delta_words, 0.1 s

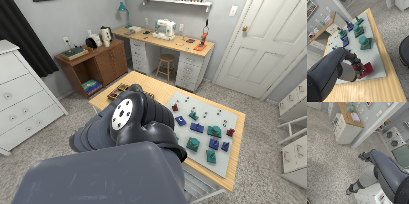R 459 248 -108, 0 100 0, 98 0 19, 96, tips 15 -12 123, 21 106 124, 4 106 125, -13 107 122, -28 104 102. L 5 605 430, 0 100 0, -96 0 29, 8, tips 15 -36 124, 24 -58 126, 6 -59 125, -9 -41 57, -21 -41 52. Base. Head 79 46. Camera 1541, 0 72 69, 100 0 0

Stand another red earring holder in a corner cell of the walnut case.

R right 0 L left 18 up 13 away 26 ccw 12 close 8t501489497i499505499m500505498r499499498l500500500 B500500500 E500500
